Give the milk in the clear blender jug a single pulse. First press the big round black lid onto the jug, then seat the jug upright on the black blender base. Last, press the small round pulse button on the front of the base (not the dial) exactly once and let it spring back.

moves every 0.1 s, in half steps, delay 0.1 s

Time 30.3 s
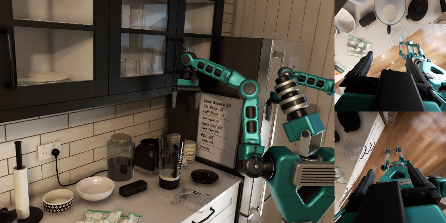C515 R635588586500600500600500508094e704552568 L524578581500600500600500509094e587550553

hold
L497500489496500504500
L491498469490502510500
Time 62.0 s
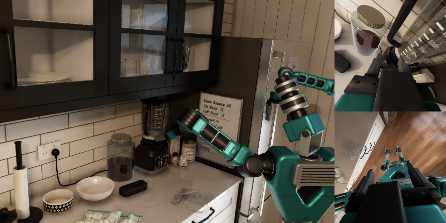C515 R635588586500600500600500508094e704552568 L496637638427547550542471586048e527581543

L554590513480528503500
L551590513480528503500
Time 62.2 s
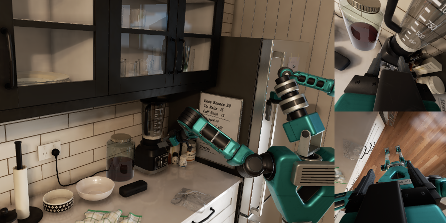C515 R635588586500600500600500508094e704552568 L502647640432550554551479584048e528582547

L551590513480526503500
L553588515480526503500e509518542
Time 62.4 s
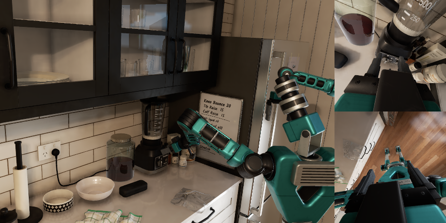C515 R635588586500600500600500508094e704552568 L507657641437553557559486579048e528585550

L550584512482526502500e512520545
L545578510483524500500e512522542
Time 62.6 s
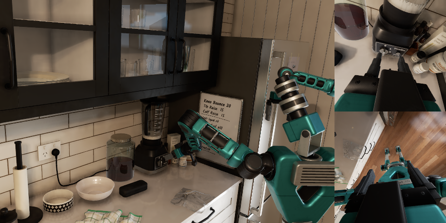C515 R635588586500600500600500509094e704552568 L513667643442557559567493574048e529587556

L537564508486520500500e512520534
L524542504490514502500
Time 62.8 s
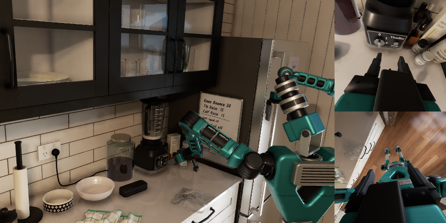C515 R635589586500600500600500509094e704552568 L518676643447560560573497568048e530589561

L514520503
hold
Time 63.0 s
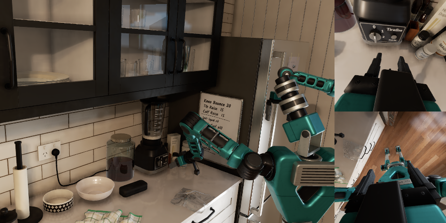C515 R635588586500600500600500508094e704552568 L520679644449561560576500565048e531591563

hold
hold
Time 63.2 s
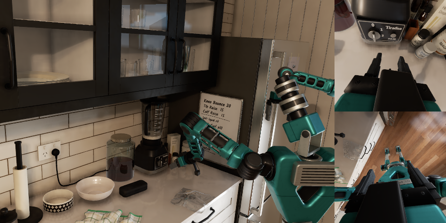C515 R635588586500600500600500508094e704552568 L521680644449561560576500565048e532592564

hold
hold
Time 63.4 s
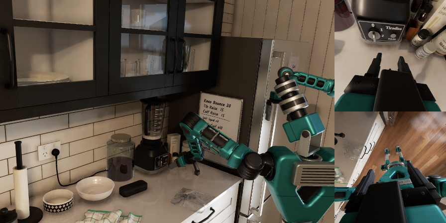C515 R635588586500600500600500508094e704552568 L521680644449561560576500565048e532592564

hold
L500500500500502500500
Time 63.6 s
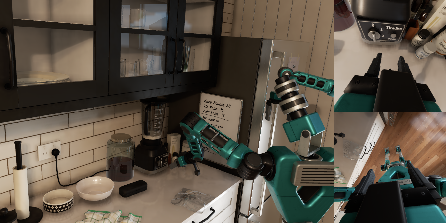C515 R635588586500600500600500508094e704552568 L521680644449561560576500565048e532592564

L499502501
L497504500
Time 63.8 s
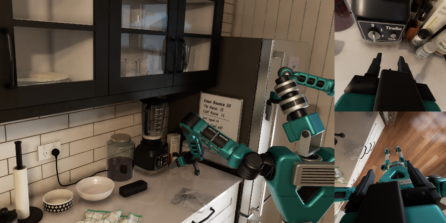C515 R635588586500600500600500508094e704552568 L520680644450561561577500564048e531592564

hold
L500500500
